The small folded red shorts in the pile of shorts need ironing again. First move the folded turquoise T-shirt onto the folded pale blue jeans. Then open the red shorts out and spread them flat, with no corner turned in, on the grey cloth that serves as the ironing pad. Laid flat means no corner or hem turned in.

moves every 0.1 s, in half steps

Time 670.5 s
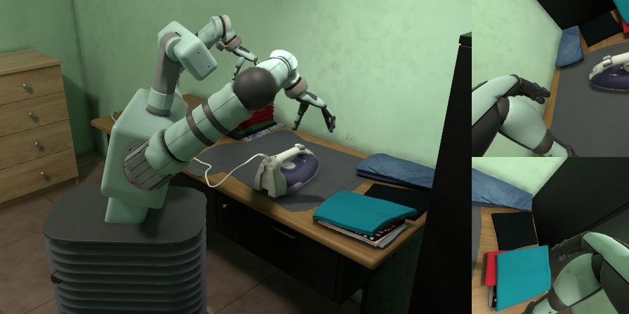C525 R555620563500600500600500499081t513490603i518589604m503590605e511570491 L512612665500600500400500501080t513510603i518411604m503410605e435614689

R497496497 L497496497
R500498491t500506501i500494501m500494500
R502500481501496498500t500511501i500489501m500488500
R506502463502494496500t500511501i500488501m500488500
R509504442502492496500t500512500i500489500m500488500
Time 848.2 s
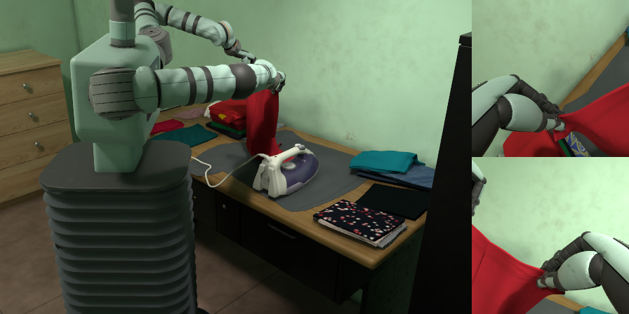C525 R533618644496582557571462560000t512536605i519544606m503541605e502578534 L513617684510600498419507441000t513465606i520456606m504465604e419556684

hold
L498496499
hold
hold
hold
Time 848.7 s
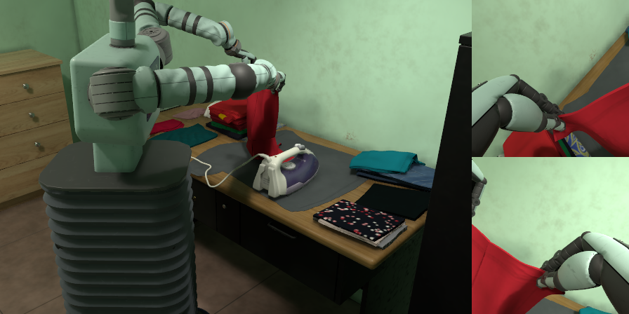C525 R533618644496582557571462560000t512536605i519544606m503541605e502578534 L513617684510600498419507441000t513465606i520456606m504465604e419556684

hold
hold
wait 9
R494498495499500502500 L494498493501500503500
R491498491497500503500 L490498489499504506500
R486500487495502506500 L483500484494508513500
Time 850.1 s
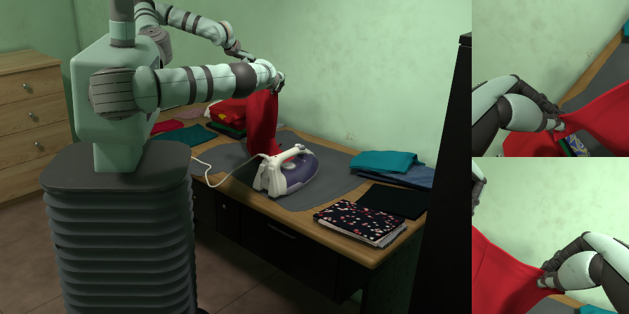C525 R532618644494583556571464560000t512536605i519544606m503541605e503577534 L512617683506600497418503443000t513465606i520456606m504465604e419556684

R482502483492504507500 L477502478494512517500
R477502478490504508500 L470506473493514521500e500504500
R476504476490504508500 L469508471491516524500
R478504477490502508500 L470506473491516524500
R481502480490502508500 L475504478493512521500
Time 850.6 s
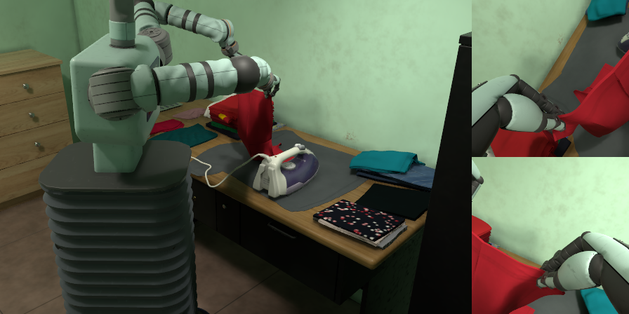C525 R527620638489587549576475561000t512536605i519544606m503541605e504573531 L504620676485598491413482455000t513465606i520456606m504465604e419555684

R484500486493502506500 L482502483495508515500
R489498491497502503500 L486500487498506510500
R493498492
R495498496499500502500
hold
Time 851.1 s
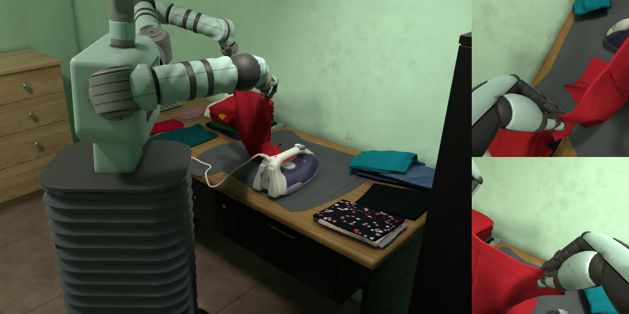C525 R525621637488588546577479560000t512536605i519544606m503541605e505571530 L502621674478597490412476458000t513465606i520456606m504465604e420555684

hold
hold
R497496497
hold
L495496498
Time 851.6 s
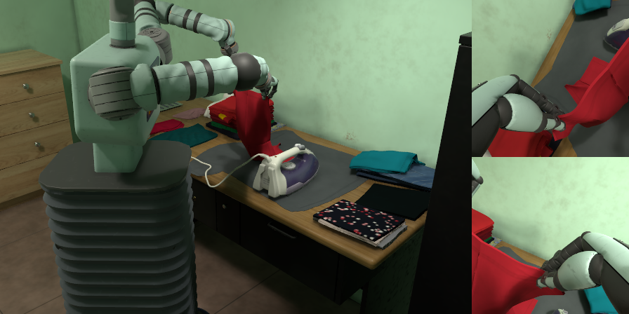C525 R525621637487588546577479560000t512536605i519544606m503541605e505571530 L502621675478597490412476458000t513465606i520456606m504465604e420555684

hold
hold
hold
L499498497
R499506497e500506504 L499506497e508492497
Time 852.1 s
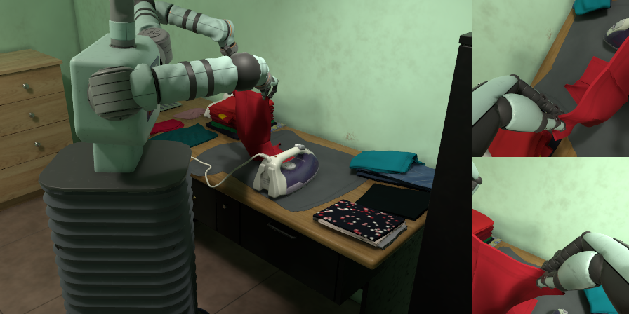C525 R525621637487588546577479560000t512536605i519544606m503541605e505571530 L502621674478597490412476458000t513465606i520456606m504465604e419555684

R499520497e504516506 L499520497499500502500e513488491
R499536497e509532504 L499534497e516496485
R499546497e512542503 L501546498e516504483
R499552497e512548503 L501554498e521506483
R499546497e512544503 L497546497e516510483
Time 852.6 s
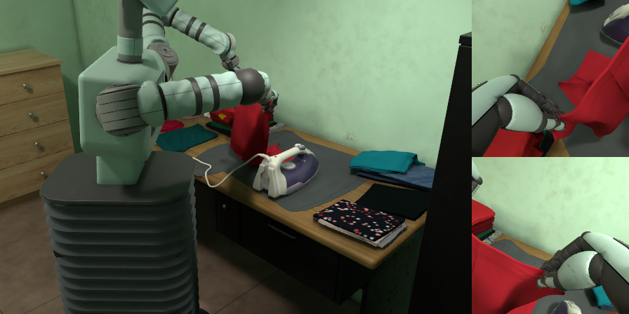C525 R526634637487588546577479560000t512536605i519544606m503541605e507580530 L502634674477597489413475458000t513465606i520456606m504465604e424554680

R497540497e512540503 L495538498e514514484
R495532498499500502500e512536503 L496530498e512514483
R495532498e514536504 L496532498e515512481
R497536497500500500500e514538502 L497536497e519512478
R499534497e514538502 L499536497e521510474
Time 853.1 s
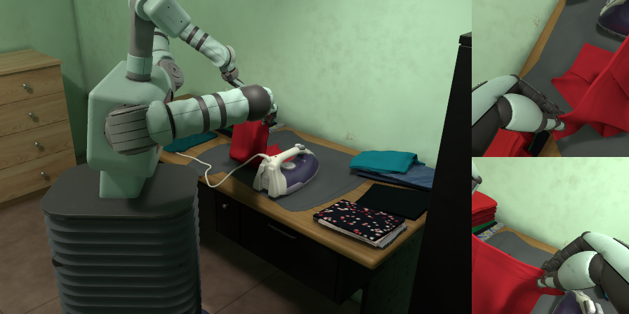C525 R526645637487588546577480560000t512536605i519544606m503541605e511591530 L502645674477597489413475458000t513465606i520456606m504465604e427557675

R498528499e514536502 L498528499e519506469
R496516498501500498500e514526502 L496516498e515502463
R495502498 L495502498501500498500e512492473
Le509492491
R495494498
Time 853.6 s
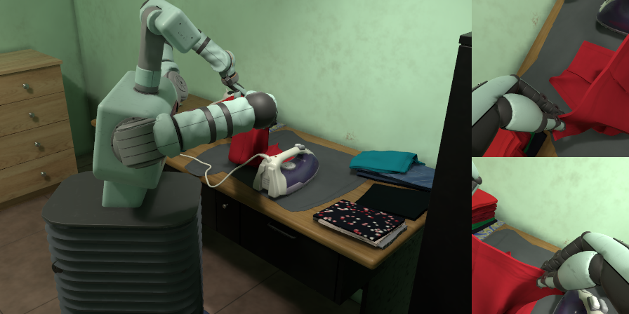C525 R526648637488588546577479560000t512536605i519544606m503541605e514595530 L502648674478597490412476458000t513465606i520456606m504465604e430556667

R495500498
hold
hold
hold
hold
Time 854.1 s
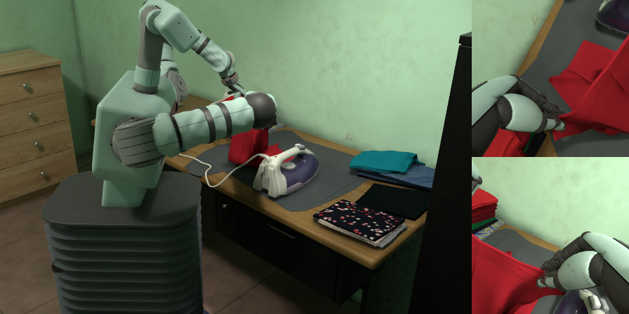C525 R525648637487588546577479561000t512536605i519544606m503541605e514596530 L502648674478597490412476458000t513465606i520456606m504465604e430556667

hold
hold
hold
hold
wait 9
R503498503502500496500 L503498503499500497500
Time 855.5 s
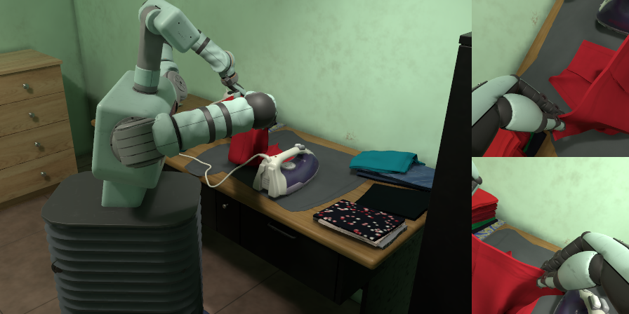C525 R525648637488588546577479560000t512536605i519544606m503541605e514596530 L502648674478597490412476458000t513465606i520456606m504465604e430556667

R509500509504500495500 L510500511497500497500
R518504519506500492500 L519502520496500494500
R527508528510498487500 L525504527497498492500
R531514529511498485500 L524512529495500491500
R526520525510498487500 L521518525493502490500
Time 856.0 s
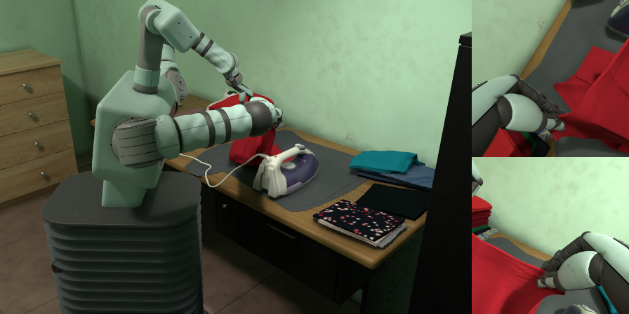C525 R533651644496585552573467560000t512536605i519544606m503541605e512602534 L508651681484598485411479459000t513465606i520456606m504464604e433560672

R513528515509498491500e492556514 L507528514494502493500
R501536503e493550506 L493536501493506497500
R489538491497500501500e497532501 L479540484491512500500
R478538481493500506500 L468542474492516503500
R472534474490504508500 L462540467490522507500
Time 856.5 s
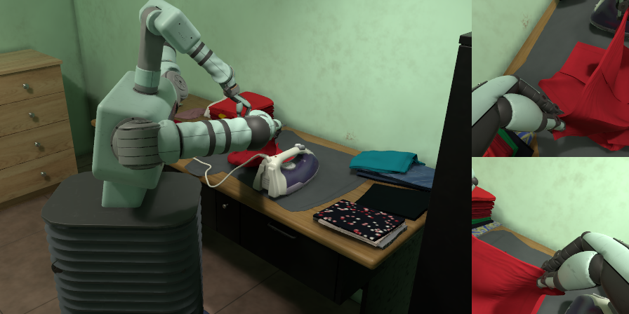C525 R531662643495585552573468560000t512536605i519544606m503541605e512613535 L504662678483596479407477470000t513465606i520456606m504464604e434566676

R471528471487504509500e503502493 L460536462490524508500
R471528471487504509500e502500495 L460536462490526508500
R469526471484506510500e501494498 L460538462490526507500
R469524472482508510500 L461538460493524506500
R470524473481510509500 L461538460495522502500
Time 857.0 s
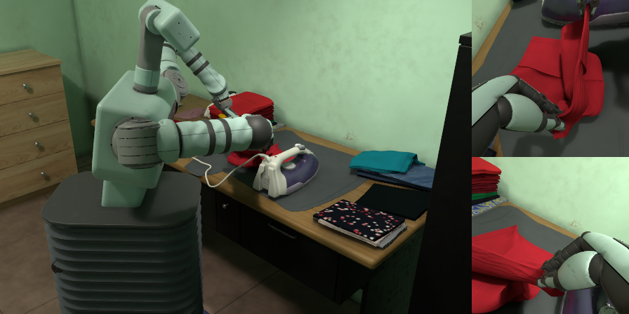C525 R523671636490591540579483559000t512536605i519544606m503541605e512612533 L493673668472593477405470495000t513465606i520456606m504464604e434570679

R471524471479510508500 L462538458494522499500
R471522471479510508500e495494511 L462538458495522498500
R473522472479512508500e493508510 L462538458496522498500
R472524474479510508500e493514510 L463536461496520498500
R473520477480510506500e492518507 L466532464496518500500
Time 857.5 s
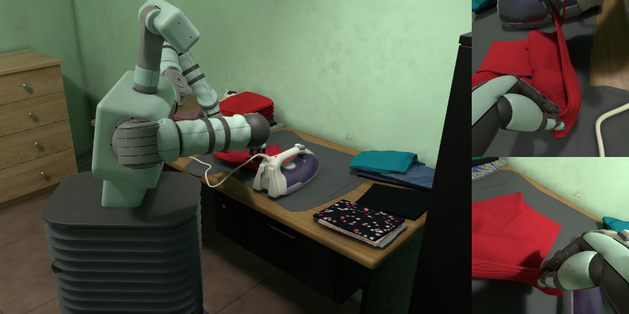C525 R516678628486597522585500553000t512536605i519544606m503541604e511611535 L483685658469593478405472515000t513465606i520456606m504464604e437575682

R476516480482508505500e492520507 L472528470496516498500
R485510484488506503500e493516506 L480520476498512499500
R490506489492504503500e497514503 L486512483498508499500
Rm501487492 L492504490
Li493533478
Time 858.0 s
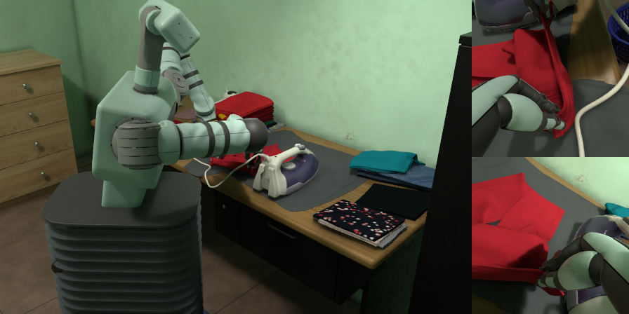C525 R513681625484598515587507549000t512536605i519544606m504540604e510615536 L479689654468592479407473523000t514465606i520455606m504465603e439578684

L497498497
hold
hold
hold
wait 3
L495496496503502497500
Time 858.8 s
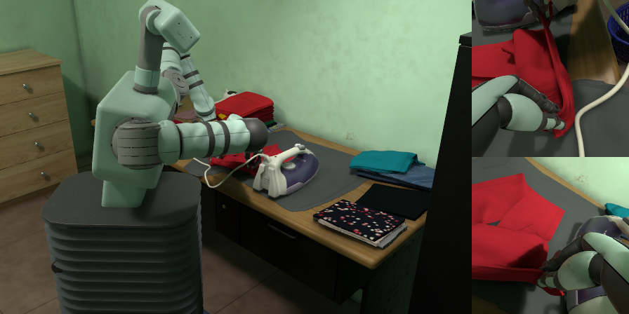C525 R513681625484598515587507549000t512536605i519544606m504540604e510615536 L479689654468593480407473523000t514465606i520455606m504465603e439578684

L494494493506502496500
L496490494507502494500e535476492
L495490491508504493500e552472488
L494494489508504493500e546480490
L494494489509504491500
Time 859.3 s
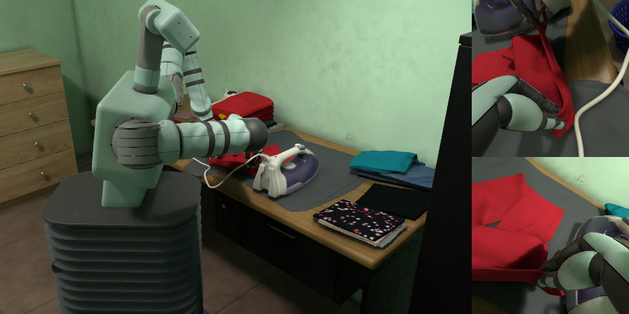C525 R513681625484598515587507549000t512536605i519544606m504540604e510615536 L478687653473595487406477525000t514465606i520455606m504465603e448572681

L492490488511504485500
L488488488514506480500e530486487
L488488497514506478500e560486479
L490490493507504481500e589496473
L492494488501504483500e599512471
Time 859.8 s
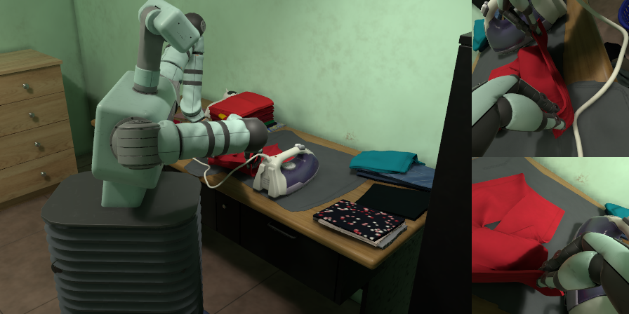C525 R512681625484598515587507549000t512536605i519544606m504540604e510615536 L476685651489599497404490527000t514464606i520455606m504465603e462568676

L491496485499504482500i493534478e594528473
L488498483497504479500e558542494
L483498484495502472500e488544532
L482496487494502469500
L483498490495502472500
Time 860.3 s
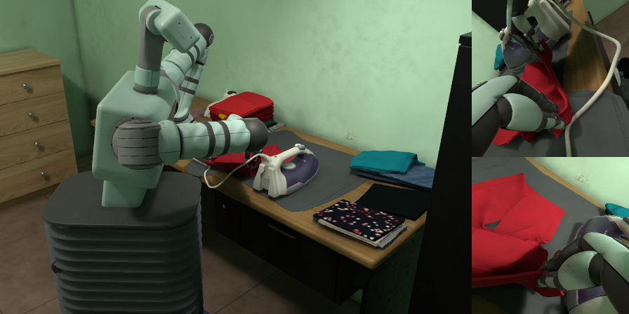C525 R512681626484598515587507549000t512536605i519544606m504540604e510615536 L474685648512599494405513529000t514464605i520455606m504465603e468578678

L489498491498502479500
L493498492500502487500
L498496495500502491500
hold
hold
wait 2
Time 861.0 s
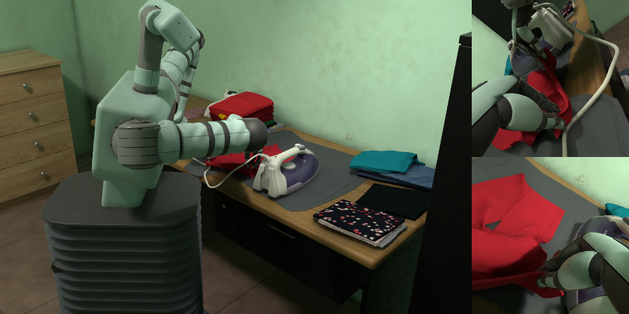C525 R512681625484598515587507549000t512536605i519544606m504540604e510615536 L474685647521597493407522530000t514464605i520455606m504465603e460582683

L496498498
hold
hold
L498496499
hold
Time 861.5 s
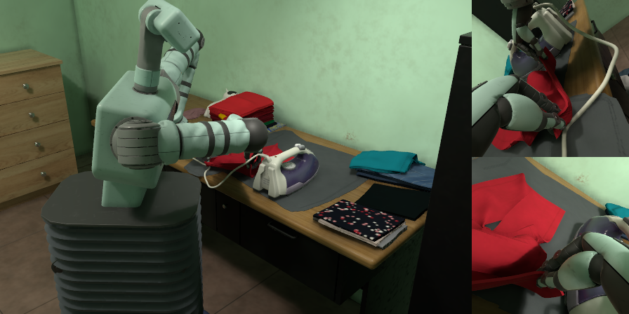C525 R512681625484598515587507549000t512536605i519544606m504540604e510615536 L473685647521597493407522530000t514464605i520455606m504465603e460582683

Lt504465480i495526486m500503497
Lt500491495i498505497m499486503
Lt499514499i499486500m499478503
Lt496521499i499486498m499480502
Lt495524499i498488497m499479501
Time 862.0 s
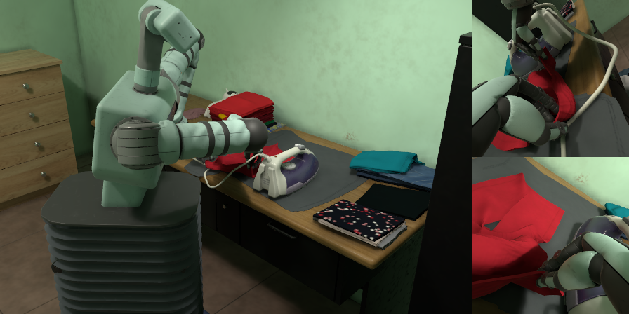C525 R513681625484598515587507549000t512536605i519544606m504540604e510615536 L473685647521597493407522530019t514476605i519442606m504446605e460582683

Lt497514499i498493498m499488499
Lt499504500i499498500m500495500
Lt500499501i500501501
hold
Lt500498500
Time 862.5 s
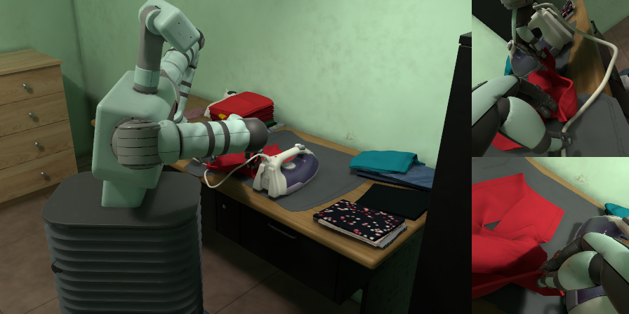C525 R513681625484598515587507549000t512536605i519544606m504540604e510615536 L473685647521597493407522530032t512483605i518439606m504439605e460582683

Lm500501500
Lt500499500
hold
hold
hold
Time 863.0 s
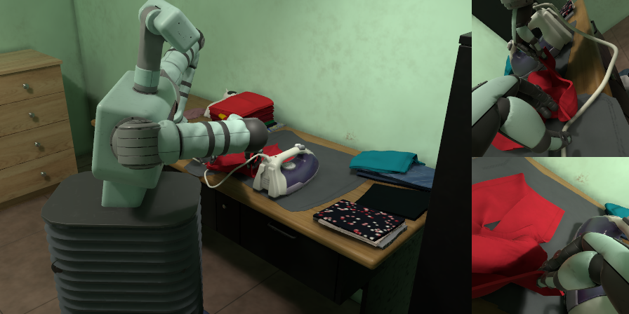C525 R513681625484598515587507549000t512536605i519544606m504540604e510615536 L473685647521597493407522530030t512482605i518439606m504439605e460582683

hold
hold
hold
hold
hold
hold
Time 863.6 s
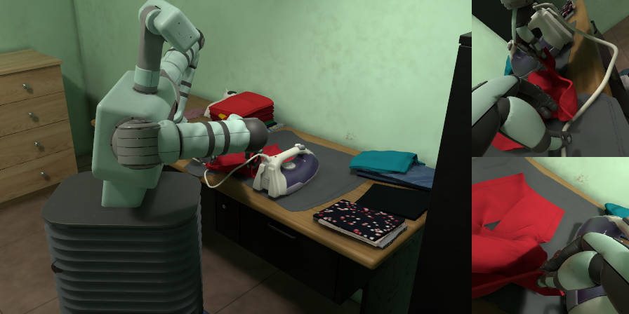C525 R513681625484598515587507549000t512536605i519544606m504540604e510615536 L473685647521597493407522530030t512482605i518439606m504439605e460582683

L498488504499502502500t500505500i500496500m500495500
L499476511499504506500t500510500i500490500m500489500
L506458520499508513500t500515500i500485500m500485500
L514444526500510515500m500488500e585432420
L521440527500510515500e555426418
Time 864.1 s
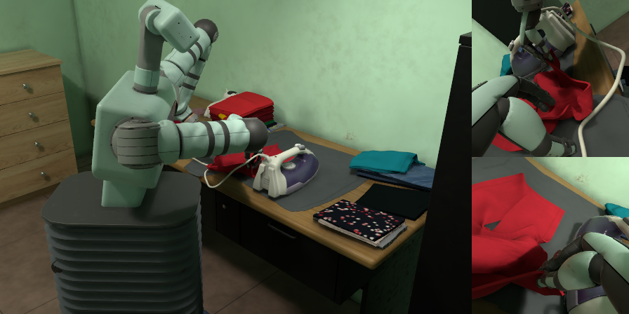C525 R513681625484598515587507549000t512536605i519544606m504540604e510615536 L475678651513599491407515535056t512494605i518426606m503426605e475571671

L521442527498510514500e495418438
L516454523499508511500e451426469
L510470516502504505500e439450490
L505484509501502503500e461476498
hold
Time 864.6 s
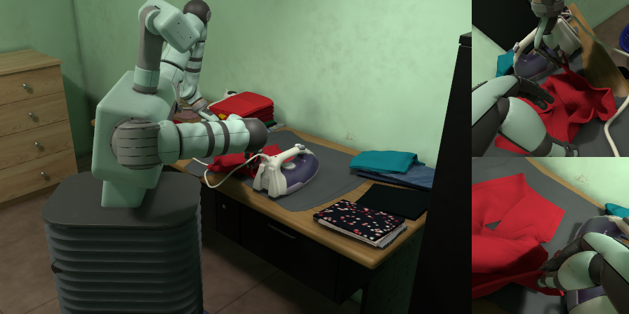C525 R512681625484598515587507549000t512536605i519544606m504540604e510615536 L479668656503599490409507540061t512497605i518424606m503423605e467555662

hold
hold
hold
hold
L501496498497500497500
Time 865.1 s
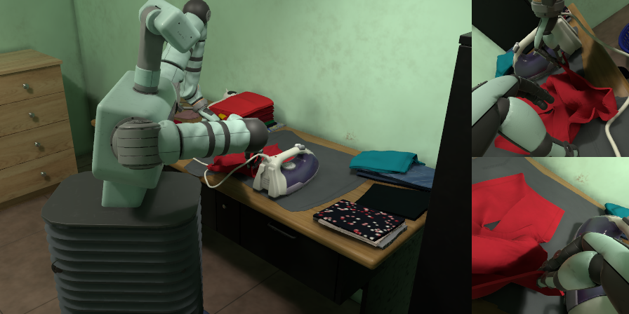C525 R513681625484598515587507549000t512536605i519544606m504540604e510615536 L479668656503599490409507541061t512498605i518424606m503423605e467555662

L511494501494502495500e481504513
L519492502487506494500e466504522
L523490502482508492500e458512529
L527492504480512491500e450520537
L531496505480514491500e447530544
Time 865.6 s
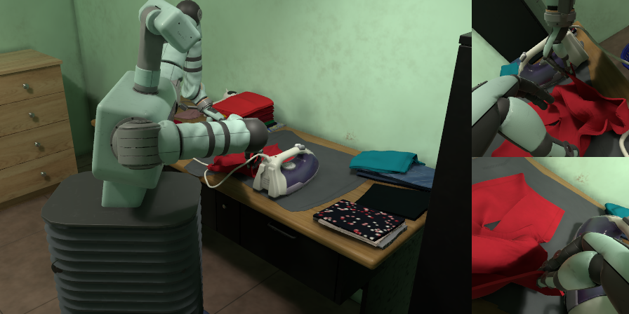C525 R513681625484598515587507549000t512536605i519544606m504540604e510615536 L485666657508597477412518545061t512498605i518424606m503423605e458557668

L534502507481518493500e447542548
L537510510483520499500e453556551
L543520513487522500500e466568550
L553526513494522504500e483576547
L566532515502522505500e501578542
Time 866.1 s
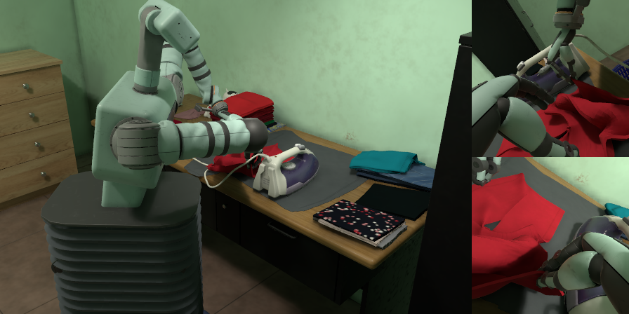C525 R513681625484598515587507549000t512536605i519544606m504540604e510615536 L497671660503592462423526558061t512498605i518424606m503423605e447573681

L578532516508520506500e519578535
L590530515516516507500
L602522514522512504500
L611512511526508501500e558552507
L614498510528504497500e567536498
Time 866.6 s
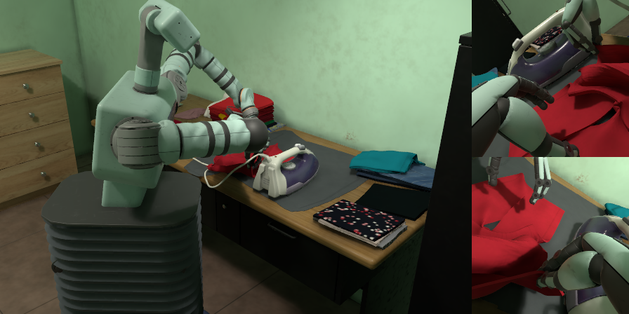C525 R513681625484598515587507549000t512536605i519544606m504540604e510615536 L523680665493597476431513571061t512498605i518424606m503423605e458591687

L611484507528500495500e565524492
L599478506525498494500e559512487
L584474503522496490500e547508489
L565474501519496491500e538506489
L541478501511498494500e528502491
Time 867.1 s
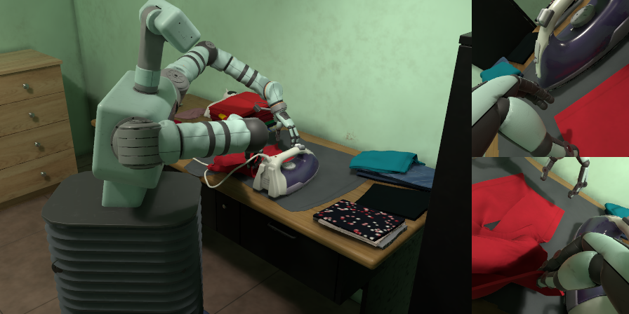C525 R513681625484598515587507549000t512536605i519544606m504540604e510615536 L549675667498600498430501572061t512498605i518424606m503423605e472595685

L518486499
L503492497503500499500
hold
hold
hold
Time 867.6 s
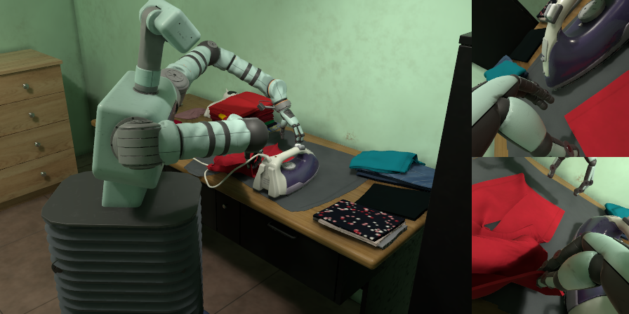C525 R513681625484598515587507549000t512536605i519544606m504540604e510615536 L552674667500600500430500572061t512498605i518424606m503423605e474594684

L497504497
L495512496
L495522498
L495530498
L494538495
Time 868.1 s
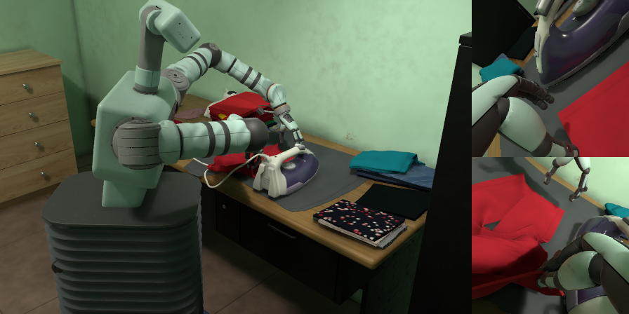C525 R513681625484598515587507549000t512536605i519544606m504540604e510615536 L551679667500600500430500572061t512498605i518424606m503423605e475597684

L494540495
L495534496501500498500
L495528496
L496518498
L499510497
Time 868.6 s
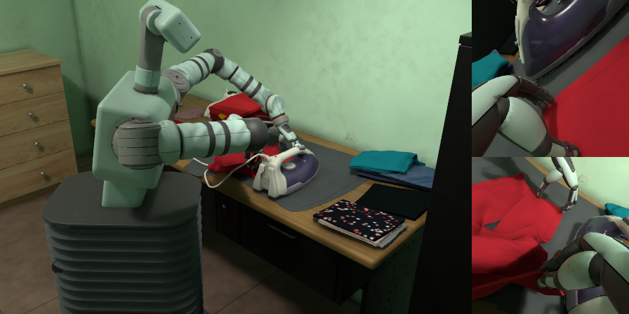C525 R513681625484598515587507549000t512536605i519544606m504540604e510615536 L550689666500600500430500572061t512498605i518424606m503423605e477602683

L497506497
L497502497
hold
L498500499t501500500
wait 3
Lt501495500i500504500m500505500
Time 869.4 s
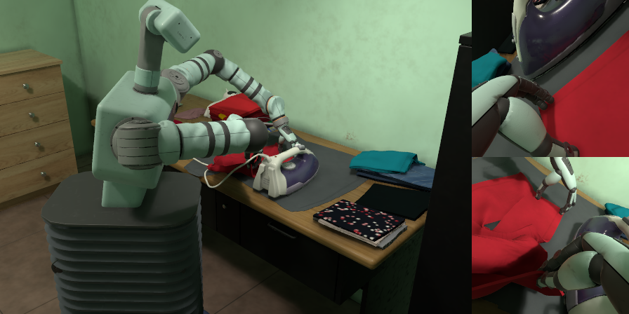C525 R513681625484598515587507549000t512536605i519544606m504540604e510615536 L550690666500600501430500572062t512498604i518424606m503423605e478602683

hold
Lm500505500
Lt500494500i500504500m500505500
L499500497498500499500i500504500m500505500
Lt500494500i500504500m500505500
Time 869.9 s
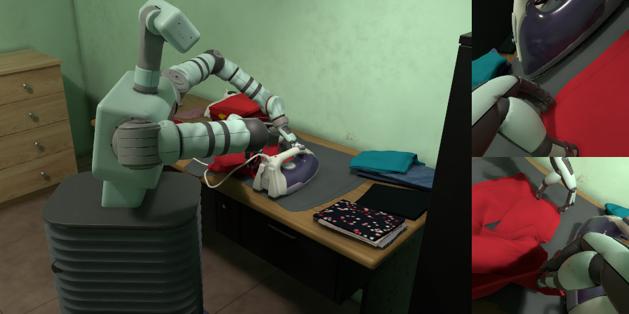C525 R513681625484598515587507549000t512536605i519544606m504540604e510615536 L550690666500600500430500572054t512496604i518429606m503430605e478602683

Lt500494500i500504500m500505500
Li500505500m500505500
Lt500494500m500505500
Lt501493500i500505500m500505500
Li500505500m500505500
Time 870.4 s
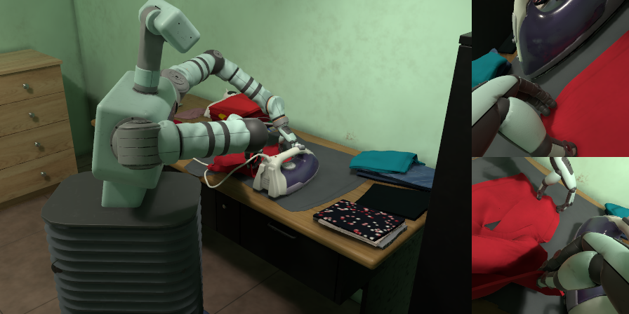C525 R513681625484598515587507549000t512536605i519544606m504540604e510615536 L550690666500600500430500572047t512495604i518434606m504436605e478602683

Li500505500m500505500
Lt500493501i500506500m500505500
Li500506500m500505500
Lt500493500i500506500m500505500
Lt500499500i500507500m500505500
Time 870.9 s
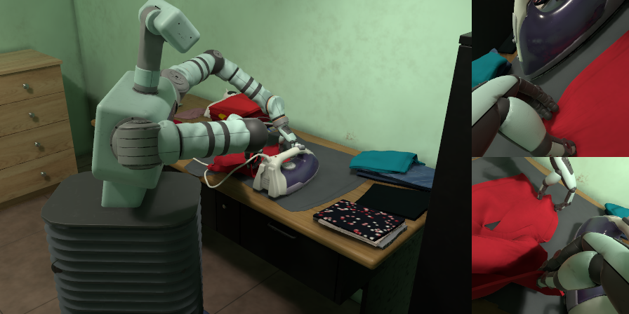C525 R512681625484598515587507549000t512536605i519544606m504540604e510615536 L550690666500600500430500572038t512493605i518441606m504443605e478602683

Li500507500m500505500
Li500507499m500505500
Li500508499m500505500
Li500508499m500505500
Lm500505500
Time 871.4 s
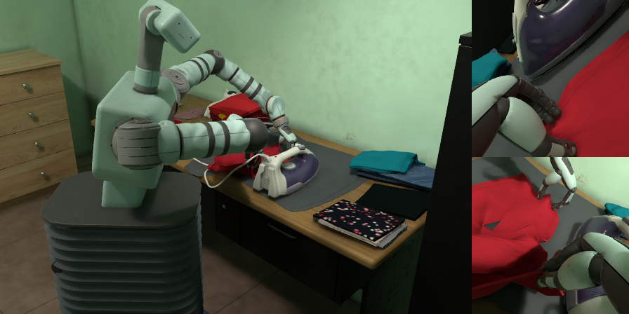C525 R513681625484598515587507549000t512536605i519544606m504540604e510615536 L550690666500600500430500572030t512494604i518450605m504451606e478602683

Li500505500m500506500
Ri495467480 Li500505500m500506500
Li500505500m500506499
Li500506499m500506499
Li500506499m500506500
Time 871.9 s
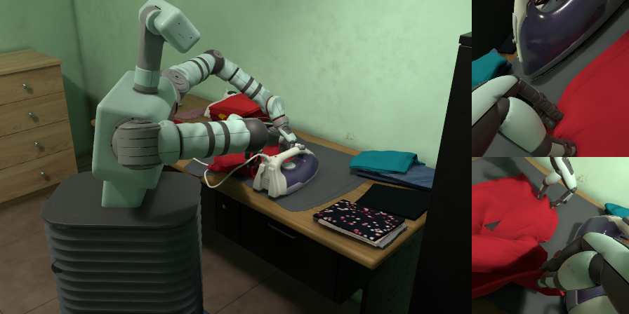C525 R513681625484598515587507549000t512536605i519544606m504540605e510615536 L550690666500600500430500572023t512493605i518457606m504458605e478602683

Lt501488499i499505498m500502499
Lt502470495i498515493m501507496
Lt504454485i497523486m501512492
Lt505454480i496524483m501514492
Lt505460480i496522483
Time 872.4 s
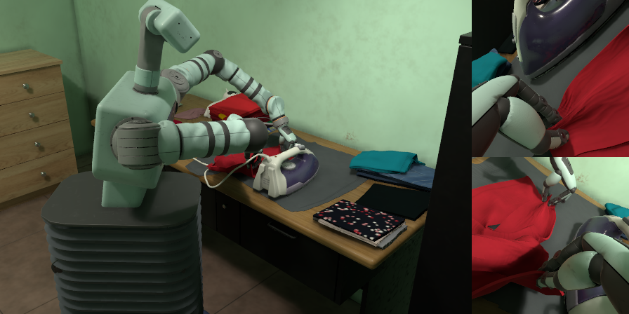C525 R513681625484598515587507549000t512536605i519544606m504540605e510615536 L550690666500600500430500572001t513479603i517466602m504465603e478602683

hold
Lt505460479m501511492
Lt506459479
hold
Lt506459478
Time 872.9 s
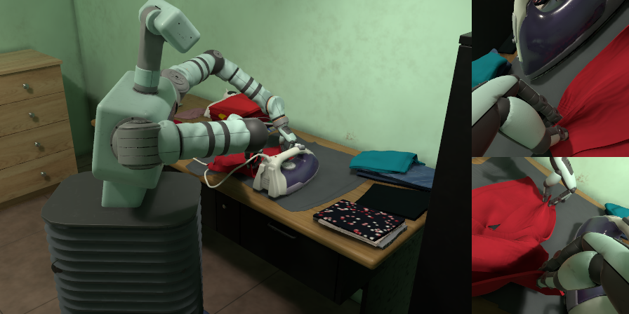C525 R513681625484598515587507549000t512536605i519544606m504540605e510615536 L550690666500600500430500572000t513478603i517465603m504465604e477602683

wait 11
L497498497
hold
L499498497
hold
L499496497
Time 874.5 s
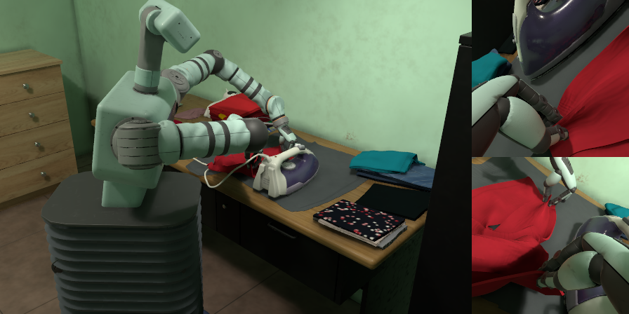C525 R513681625484598515587507549000t512536605i519544606m504540605e510615536 L550690666500600500430500572000t513477603i517464603m504464604e477602683

hold
hold
hold
L497496497
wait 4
Lt505461479i496522484m501511492
L498496499t503470489i498510493m500502497
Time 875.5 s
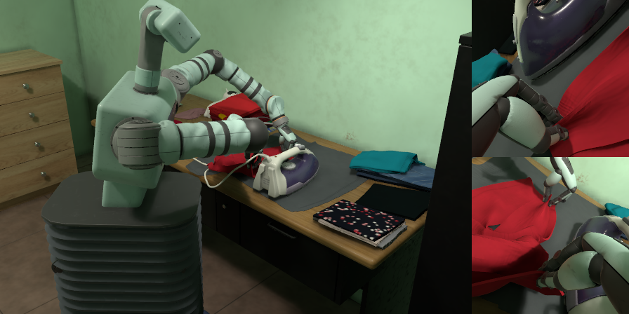C525 R513681625484598515587507549000t512536605i519544606m504540605e510615536 L550690666500600500430500572000t513477603i517464603m504464604e477602683

Lt501488498i500491501m500489500
Lt500497501i501482503m500483502
Li500484501m501485501
Lt499501501i499488500m501489500
Li499496500m500497500
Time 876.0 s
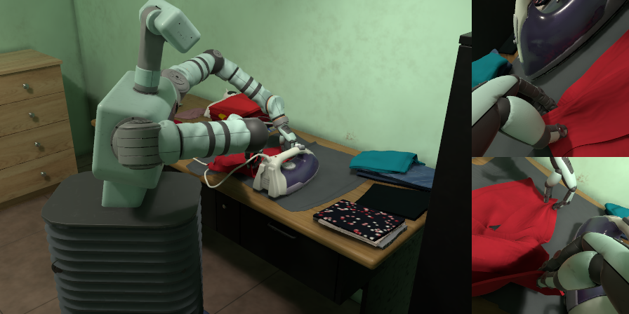C525 R513681625484598515587507549000t512536605i519544606m504540605e510615536 L550689666500600500430500572015t513474604i518446605m504446605e477602683

Li500501500
L496498498m500502500
L496498500
L495498502m500501500
L495496502
